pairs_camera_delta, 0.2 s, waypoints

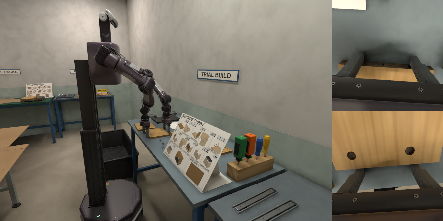R -173 199 1436, -1 97 23, 40 22 -89, 90. L 3 180 1510, 1 97 25, 39 22 -90, 90. Base. Camera 556, 0 -97 -24

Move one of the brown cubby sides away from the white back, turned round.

R: position x=+7 y=+0 z=+3 rotation rx=+0.1 ry=+0.0 rz=-0.1 | L: position x=-7 y=+2 z=-3 rotation rx=+0.0 ry=+0.0 rz=-0.1 | base forward=+0 left=+0 turn_left=+0.0
